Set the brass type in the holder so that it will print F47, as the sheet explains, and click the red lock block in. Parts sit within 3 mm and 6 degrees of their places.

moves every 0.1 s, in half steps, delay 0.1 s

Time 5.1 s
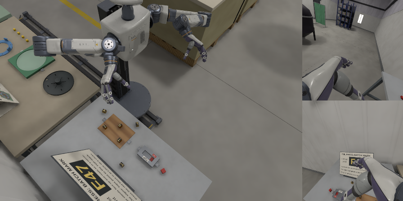C560 R475708379554567449438491422096t515488623i521606624m504606625r487607622l472604602e384690430 L575730456493562422400498507096t515512623i521394624m504394625r487393622l472396602e601737552

hold
Lm500502500
Li498500500m500519499r500511501l500502501
Li496500500m500544485r500542494l502524507
Li495500500m502554462r502563467l506554496
Lm502540457r503549448l507560468
Li498500500m502516470l505537455
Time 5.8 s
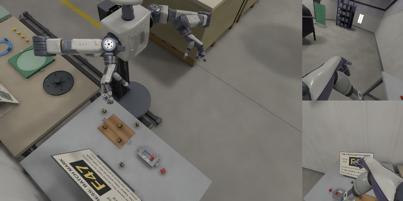C560 R475709379554567449438491422096t515488623i521606624m504606625r487607622l472604602e384690430 L575730456493562422400498507073t515512623i516396624m506453590r489458589l477452596e601737552

Lr501503481l501510466
Lm500501494l500500486
Lm500500496r500500498l500498495
Lm500500497r500499496l500499497 B501500497
B502500490
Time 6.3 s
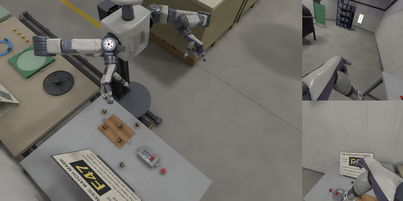C560 R475709379554567449437491422096t515488623i521606624m504606625r487607622l472604602e384690430 L575730456493562422400498507072t515512623i515394624m506456575r490460569l479461561e601737552

Lr500500498 B505500480
Lr500500499 B507500469
B510500459
B512501450
B515502442
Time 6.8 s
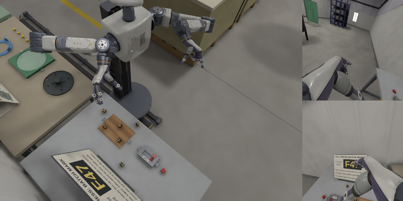C560 R460709376547567443428491431096t515488623i521606624m504606625r487607622l472604602e376691439 L569730440483562423402498519072t515512623i515394624m506456575r490460566l478461560e607737532

B516502435
B518503430
B519504424
B520505421
B520507418
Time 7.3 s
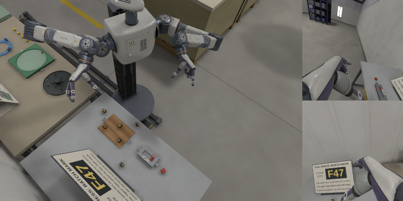C560 R429709377531567432413491452096t515488623i521606624m504606625r487607622l472604602e364691460 L551730410464562430410497544072t515512623i515394624m506456575r490460566l478461560e611737489

B519508417
B519509419
B518510421
B516511424
B514511429
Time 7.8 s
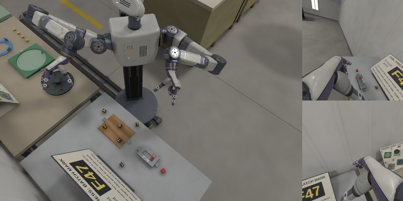C560 R398709391509567426402491480096t515488623i521606624m504606625r487607622l472604602e360691489 L524730386445562444427497569072t515512623i515394624m506456575r490460566l478461560e606737444

B513510434
B511509441
B509509449
B507508458
B505506468
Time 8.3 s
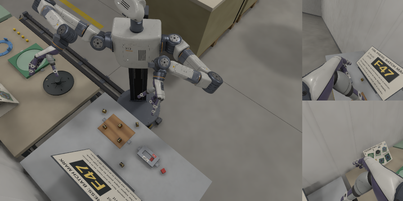C560 R382709405495567426400491499096t515488623i521606624m504606625r487607622l472604602e363691507 L505730376435562456442498581072t515512623i515394624m506456575r490460566l478461560e597737419

B503504478
B501502488
hold
hold
hold
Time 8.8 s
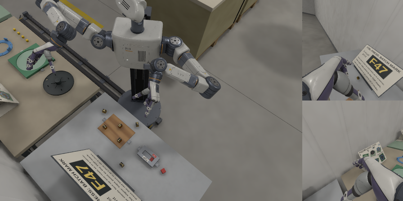C560 R378709411491567426400491505096t515488623i521606624m504606625r487607622l472604602e366690515 L499730375433562459447498585072t515512623i515394624m506456575r490460566l478461560e592737410

hold
L500500500500502500500t500489502i500511502
L500502500502506498500t500488501
L500504500503516494500t500486501i500513501
L500508500505526490500t500490500i500511500
L500512498505534486500t500489500i500510500
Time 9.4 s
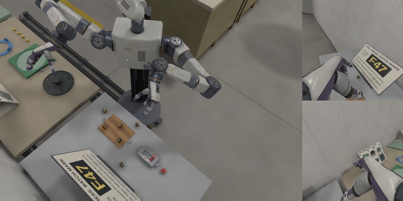C560 R378709410491567426401491505096t515488623i521606624m504606625r487607622l472604602e366690515 L499731375432564465453498588050t515498625i515409626m506456575r490460566l478461560e594738412

L500518498505538486500t500489500i500510500
L498522500506538484500t500490500i500510500
L498524500504538484500t500490500i500511500
L498524500504538484500t500492500i500505500
L498524500501538486500t500498499i500506499l501500499
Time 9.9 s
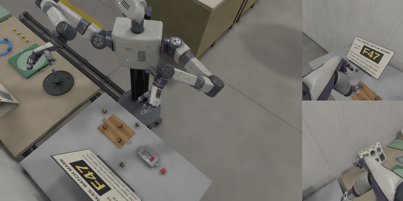C560 R378708410491567426401491505096t515488623i521606624m504606625r487607622l472604602e366690515 L499735376433573487479498598028t515484625i515424626m506456574r490460566l478461560e599740415

L498524502502538484500t501486497i502518496m500500497r500500498l501500498
L496526502500538484500t500496499i500507499m500500499r500500499l500500499
L496526502500538484500t501486497i501511497m500500498r500500498l500500498
L496526502497538486500t499506502i498490502m500500502r500500501l500500501
L496526502497540486500t499507502
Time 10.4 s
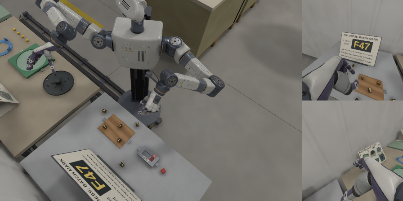C560 R378708410491567426401491505096t515488623i521606624m504606625r487607622l472604602e366690515 L498742377443582508511498599010t516472623i516438624m506456573r490460565l479461558e600742417

L496526502495540485500e492504495
L496526502495538485500e494500495
L496524502493538485500i500499500
L494524503491538485500
L494526503491538485500
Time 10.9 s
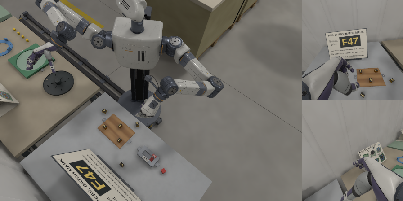C560 R378708410491567426401491505096t515488623i521606624m504606625r487607622l472604602e366690515 L498749378459588522543498590021t515479625i515428626m506456574r490460566l479461559e599743416

L496528504491538487500
L496526504491538487500
L495526506489538489500
L495524506487538489500
L495526506487538491500
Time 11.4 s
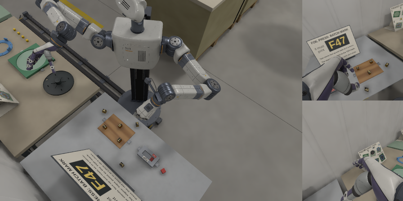C560 R378709410491567426401491505096t515488623i521606624m504606625r487607622l472604602e366690515 L497756379479595525572498569022t515479625i515428626m506456574r490460566l479461559e594746413

L495526506487538491500
L495528506487538491500
L495526506487538493500
L495526508486538495500
L497526508486538495500
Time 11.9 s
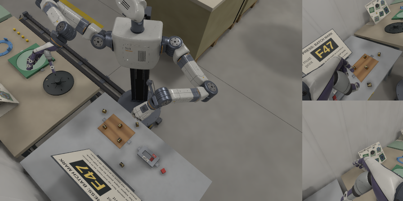C560 R378709410491567426401491505096t515488623i521606624m504606625r487607622l472604602e366690515 L497763381493598518591498542022t515479625i515428626m506456574r490460566l479461559e591749411

L497526506484538494500
L497526506484538496500
L497526508484538496500
L499528508484538498500
L499528508484538498500
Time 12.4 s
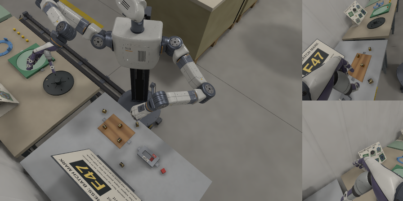C560 R378709410491567426401491505096t515488623i521606624m504606625r487607622l472604602e366690515 L496769382501600506599498511022t515479625i515428626m506456574r490460566l479461559e589752410

L499526506484538500500
L497526506484538502500
L497528508486538503500e498512502
L499526508486538503500e500510502
L499526506485538505500
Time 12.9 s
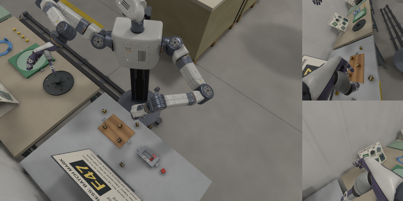C560 R378709410491567426401491505096t515488623i521606624m504606625r487607622l472604602e366691515 L496776383499600492598499478022t515479625i515428626m506456574r490460566l479461559e588756411

L501526506485538507500
L501528508485538507500
L501528506487538507500
L501528506487538509500
L499526506487538509500
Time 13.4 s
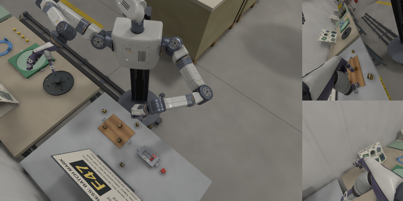C560 R378708410491567426401491505096t515488623i521606624m504606625r487607622l472604602e366691515 L496782384491598482587499451022t515479625i515428626m506456574r490460566l479461559e588760412

L501528506487538509500
L502528504489538511500
L502528504491538511500
L502528504491538513500
L502528504491538513500
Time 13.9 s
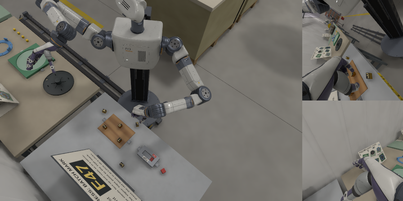C560 R378708410491567426401491505096t515488623i521606624m504606625r487607622l472604602e366691515 L495789385474594478564500423022t515479625i515428626m506456574r490460566l479461559e587766414

L502528502491538513500
L502528502493538513500
L502526502495538514500e492510501
L502524504495538514500
L500518502495534514500
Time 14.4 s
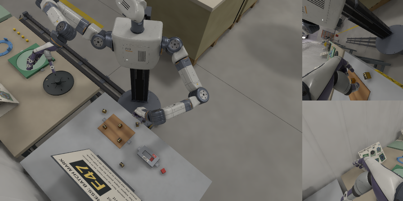C560 R378708410491567426401491505096t515488623i521606624m504606625r487607622l472604602e366690515 L495796386456588483536500407022t515479625i515428626m506456574r490460566l479461559e585770415

L500514502497526512500
L500508500499516506500
L500504500500508502500
hold
hold
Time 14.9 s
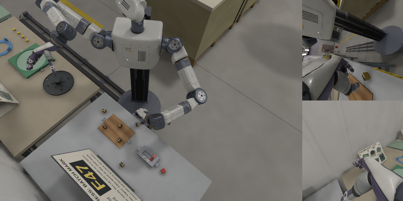C560 R378709410491567426401491505096t515488623i521606624m504606625r487607622l472604602e366690515 L495798387448585490520500402022t515479625i515428626m506456574r490460566l479461559e583771415

L500504500
L500510500
L500526500500502500500
L500538498
L500546498500502500500
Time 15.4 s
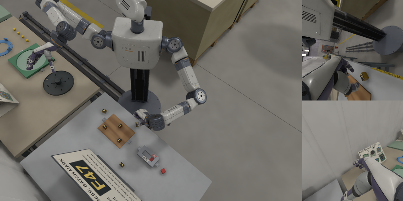C560 R378709410491567426401491505096t515488623i521606624m504606625r487607622l472604602e366690515 L495803387448585490519500402022t515479625i515428626m506456574r490460566l479461559e583773416

L502544498
L502532500
L500520500
hold
hold
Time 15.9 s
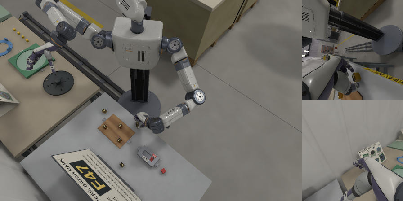C560 R378708410491567426401491505096t515488623i521606624m504606625r487607622l472604602e366690515 L495810387448585490518500402022t515479625i515428626m506456574r490460566l479461559e582776417

hold
Lt501493500i500506500
hold
Lt500494500i500506500
Lt500494500i500506500
Li500506500
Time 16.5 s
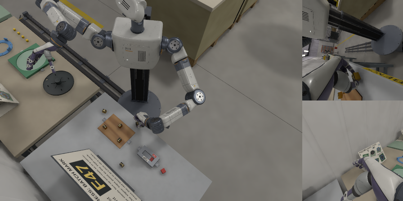C560 R378709410491567426401491505096t515488623i521606624m504606625r487607622l472604602e366690515 L495810387448585490518500402012t515472625i515434626m506456574r490460566l479461559e582776417

Lt500499499i500502499
Lt500495498i501506498m500500499r500500499l500500499
Lt501490497i502510497m500500497r500500497l500500497
Lt501487497i502512497l501500497
L500496498500498500500m500500497r500500497
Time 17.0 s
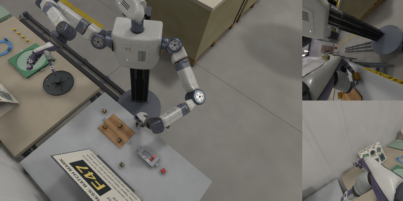C560 R378709410491567426401491505096t515488623i521606624m504606625r487607622l472604602e366690515 L495810386448585490518500402010t515471624i516436625m506456573r490460564l479461558e582776417

L502488496500494500500m500500497r500500497l501499498
L503470488500484500500m500500497l500500498
L506454482500472500500m500500497r500500497l500500498
L506448477500464500500m500500497r500500497l500500498
L507454475500460500500e531480507
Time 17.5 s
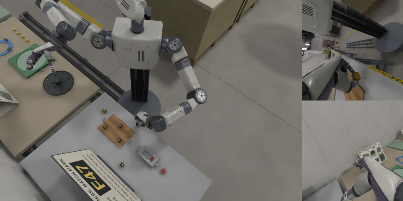C560 R378709410491567426401491505096t515488623i521606624m504606625r487607622l472604602e366690515 L496803384450585483532500405009t515470625i516436626m506456568r490460560l479460554e585774417

L507470473500458500500m500500497r500499498l500499498
L507486473500458500500
L507496473500458502500m500500497r499499498
L507500473498458502500
L505500474498458500500m500499498r499499499l500499499
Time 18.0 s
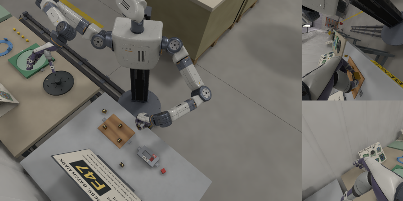C560 R378709410491567426400491505096t515488623i521606624m504606625r487607622l472604602e366691515 L498798376459585467563500422009t515470625i516436626m506456564r490459557l479459552e591772420

L505498472500460500500
L505498472500460500500
L505500472500460500500r500498499
L505500472498458500500
L507500473498458502500
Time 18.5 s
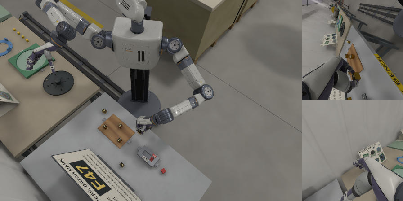C560 R378709410491567426401491505096t515488623i521606624m504606625r487607622l472604602e366690515 L499798369473585455586500449010t515470625i516436626m506455562r490457556l478458551e595772423

L505498472498458502500
L505498472500458500500
L505498472500458500500
L505500470500460500500
L503500470500460500500
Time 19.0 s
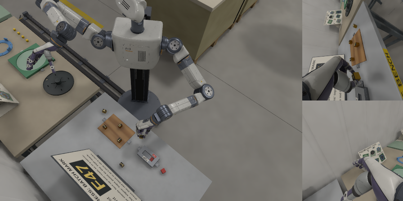C560 R378709410491567426401491505096t515488623i521606624m504606625r487607622l472604602e366690515 L502798361492585448599500485010t515470625i516436626m506455562r490457556l478458551e595772423

L503500470500458500500
L505498470498458500500
L505498470498458500500
L505500470500458500500
L505500470500458500500
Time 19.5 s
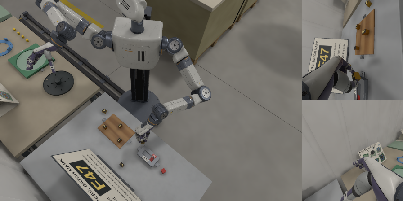C560 R378708410491567426401491505096t515488623i521606624m504606625r487607622l472604602e366690515 L504798353511585448598500521010t515470625i516436626m506455562r490457556l478458551e590775421

L503500470500460500500
L503498468498458500500
L505500468498458500500
L505500468498460500500
L505500468500460500500e460500480
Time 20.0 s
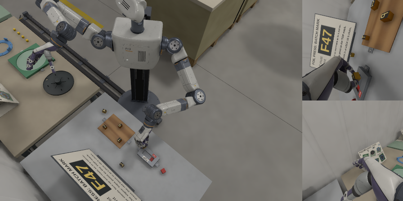C560 R378709410491567426401491505096t515488623i521606624m504606625r487607622l472604602e366690515 L505798346527585454586501551010t515470625i516436626m506455562r490457556l478458551e583777419

L505502468500460498500
L503504472500464498500
L502506480500472500500
L501504488498482500500
L503504494
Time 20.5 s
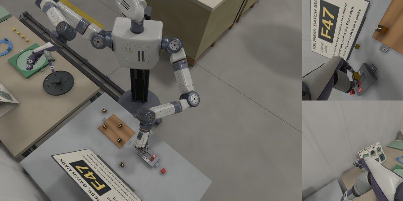C560 R378709410491567426401491505096t515488623i521606624m504606625r487607622l472604602e366690515 L507799340539585464567500574010t515470625i516436626m506455562r490457556l478458551e574778414

L500502498500496500500
hold
L500500500500500500500
L500500500
hold
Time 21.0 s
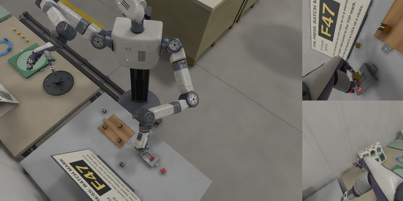C560 R378709410491567426401491505096t515488623i521606624m504606625r487607622l472604602e366690515 L507800339540585465565500576010t515470625i516436626m506455562r490457556l478458551e573778414

L500502502
L502510502500502502500
L502518504
L502524502
L500524502498500500500
L500524500
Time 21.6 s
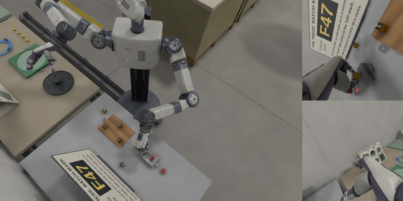C560 R378709410491567426401491505096t515488623i521606624m504606625r487607622l472604602e366690515 L507802340539585465566501575010t515470625i516436626m506455562r490457556l478458551e574780416

L498518502
L498512502t502489497i501512496
L496504504
L496502504
hold
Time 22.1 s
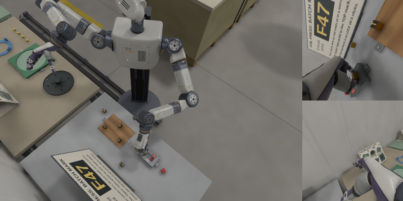C560 R378709410491567426401491505096t515488623i521606624m504606625r487607622l472604602e366690515 L507806340539585464566501575010t515470625i515437625m506455562r490457556l478458551e573782417

hold
hold
Lt502494499i501506499
L500498500t501500500i500501500
Lt500502500i500498500
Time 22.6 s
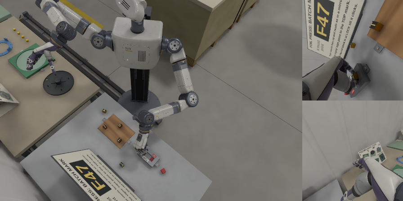C560 R378709410491567426401491505096t515488623i521606624m504606625r487607622l472604602e366690515 L506806340539585464566501575010t515471625i515436626m506455562r490457556l478458551e573782417

L500496500t500504500i500496500
L500492500t500508500i500492500m500500502r500501502l500501501
L498488504500502500500m500501507r500504504l501503503
L484482517500508500500t500504500i500496500m500501508r500501505l501502505
L471476531500516500500m500501507r500501503
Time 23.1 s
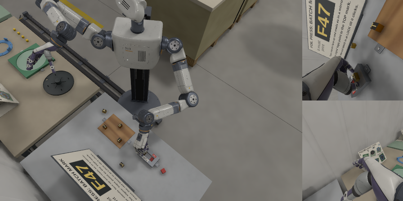C560 R378709410491567426401491505096t515488623i521606624m504606625r487607622l472604602e366690515 L506805341539585464567501574022t515479625i515428626m506456567r490459559l478461553e573781416

L453478552502526500500m500500505r500499504l500500502
L439484566502532500500m500500502r500499503l500500502
L430492576502536500500m500500502r500499503
L428498575502538502500r500500502l501500502e494504499
L428500577502540502500
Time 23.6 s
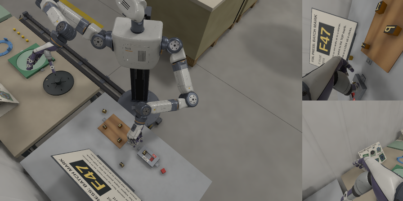C560 R378708411491567426401491505096t515488623i521606624m504606625r487607622l472604602e366690515 L494801353530585457581501559023t515479625i515427626m507457573r490458564l478461557e573782417

L430500576502538500500r500501501l500500502
L428498575502538500500r500501501
L426500575502538500500l500500501
L428500575502538500500
L430500576502538500500
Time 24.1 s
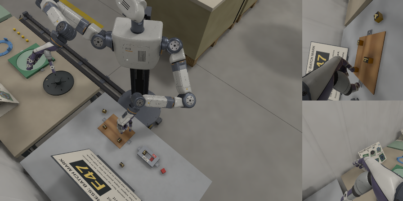C560 R378708410491567426401491505096t515488623i521606624m504606625r487607622l472604602e366690515 L475801372514585450596501529022t515479625i515427626m507457574r490459566l478461560e569783416

L430498576502540500500
L428498575502540500500
L428500575502538500500
L428500575502538500500
L428502575502538500500
